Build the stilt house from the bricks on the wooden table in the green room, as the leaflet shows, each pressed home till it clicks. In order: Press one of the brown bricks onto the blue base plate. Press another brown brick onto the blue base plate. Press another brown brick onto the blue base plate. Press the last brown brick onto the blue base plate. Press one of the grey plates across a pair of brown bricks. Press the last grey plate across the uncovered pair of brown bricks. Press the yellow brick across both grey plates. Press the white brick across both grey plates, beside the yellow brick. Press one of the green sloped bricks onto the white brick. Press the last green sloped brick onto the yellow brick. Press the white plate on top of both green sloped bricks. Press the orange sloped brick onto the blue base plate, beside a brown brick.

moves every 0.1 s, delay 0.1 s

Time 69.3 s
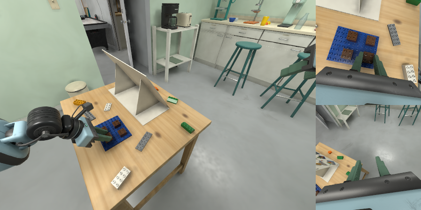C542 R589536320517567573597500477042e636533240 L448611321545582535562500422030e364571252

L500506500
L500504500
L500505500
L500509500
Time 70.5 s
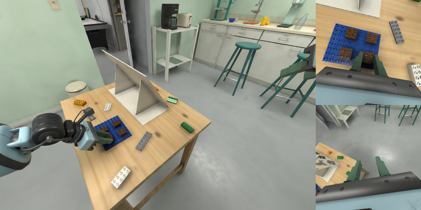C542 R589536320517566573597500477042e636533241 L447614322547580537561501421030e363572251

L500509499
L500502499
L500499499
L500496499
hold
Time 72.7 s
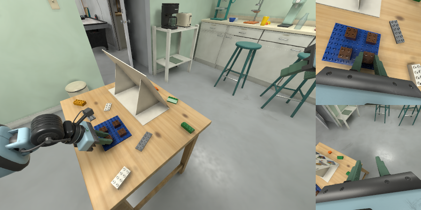C542 R589536320517566573597500477042e636533240 L447614321547580537561501421030e363572250

L500513500
L499513500
hold
L499513500
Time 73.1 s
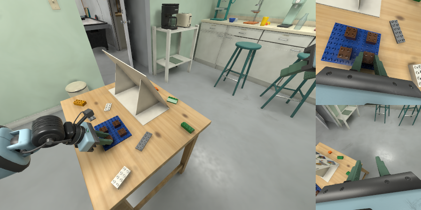C542 R589536320517566573597500477042e636533241 L447615322548579538561502421030e363572250

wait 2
L499508500
L499503500498500501512
L500502500
L500501500499500501500
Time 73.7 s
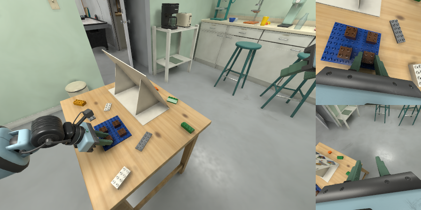C542 R589536320517567573597500477042e637533240 L447615321547580537561501421042e363572249

hold
hold
hold
L499487502500497500500
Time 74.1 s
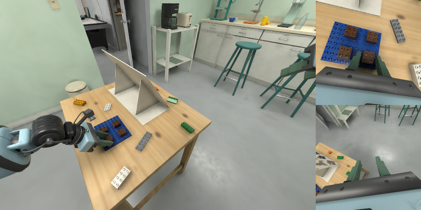C542 R589535320517566573597500477042e636533240 L447615321547580537561501421042e363572249

L496475505500492500500
L492476509500487501500
L488485513499483501510
L485490516499482500500
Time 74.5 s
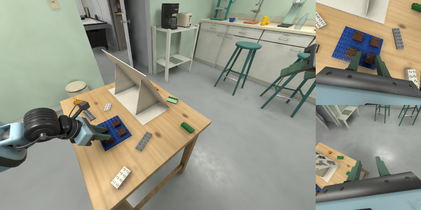C542 R589536320517566573597500477042e636533240 L444606325539581544574501433043e363570251

L484494517500481500500
L484496517500481500500e503500506
L483496518500481500500
L483497518499481500500
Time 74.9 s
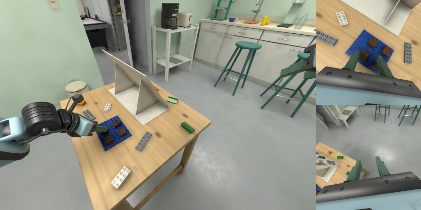C542 R589536320517566573597500477042e636533240 L437604332525581553590500457052e365571254

L483499517499481500500
L483500516500482501500
L483500517500481501500
L484500516500481500500
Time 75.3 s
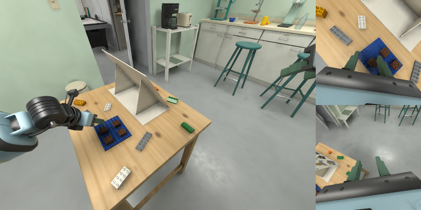C542 R589536320517567573597500477042e636533240 L429604340509582557599500484052e368574258

L483500516499481500500
L483500516499481500500
L483500516500481500500
L483501516500482500500
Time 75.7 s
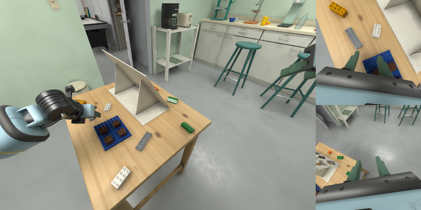C542 R589536320517567573597500477042e636533240 L423604346495582557600500509052e372576262

L483500516500482500500
L484500515500481500500
L484501514499481500500
L483502515499481500500
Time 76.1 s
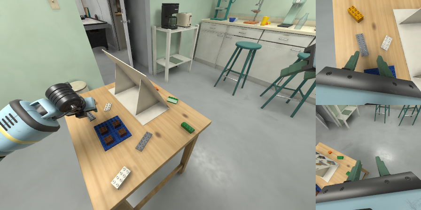C542 R589536320517567573597500477042e636533240 L416604353479582553593500537052e377578267

L483502515500481500500e511495515
L484503514500481500500e507488515
L485505514500482500500e506485515
L487510511500484500500e507489513
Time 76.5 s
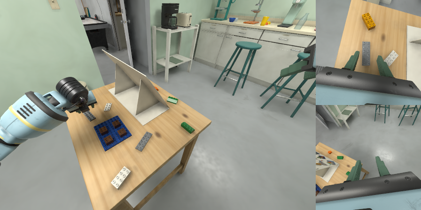C542 R589536320517567573597500477042e636533240 L408606360464583543577500564052e383575275

L490513507500487500500e506494509
L495509503500492500500e504497505
L499503501
hold
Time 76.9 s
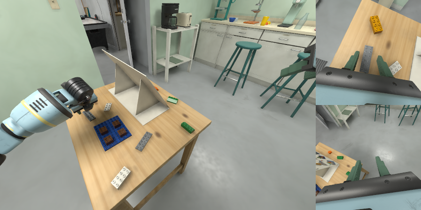C542 R589536320517566573597500477042e636533240 L405609362459583538567500574052e385573278

hold
hold
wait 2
L500511500500501500500
L500522500
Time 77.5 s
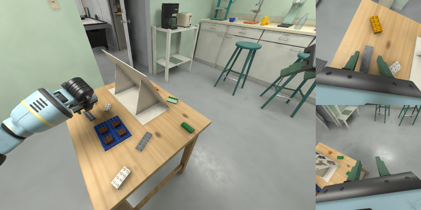C542 R589536320517567573597500477042e636533240 L405611362459583538568500573052e385574278

L500522500
L500516500
hold
L500502500500501500500
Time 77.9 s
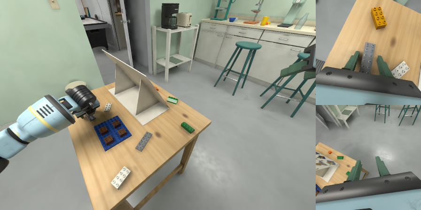C542 R589536320517567573597500477042e636533240 L405618362459583538568500573052e385576277

hold
L500500500500500500469
hold
L500500500
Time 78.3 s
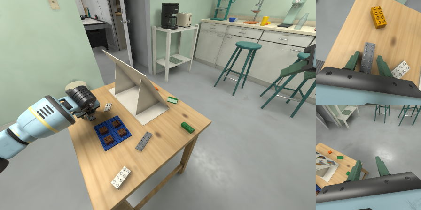C542 R589536320517567573597500477042e636533240 L405618362459583538569500573037e385576277

hold
hold
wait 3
L500486500500501500500
L503472498500502500500
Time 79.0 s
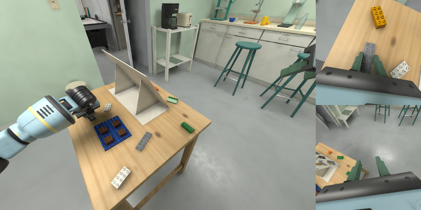C542 R589536320517567573597500477042e636533240 L405618362459583538569500573031e385576277

L514467493500503499500
L527471487500503500500e500488506
L535479483500503500500e500483508
L540489480499504500500e502484509
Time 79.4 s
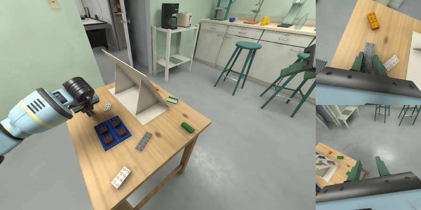C542 R589536320517566573597500477042e637533240 L413604358461583541572499570031e384570279

L542496478499504500500e506486511
L543499478499504500500e508486512
L543500478500503500500e511487513
L543501478500503500500e514485515
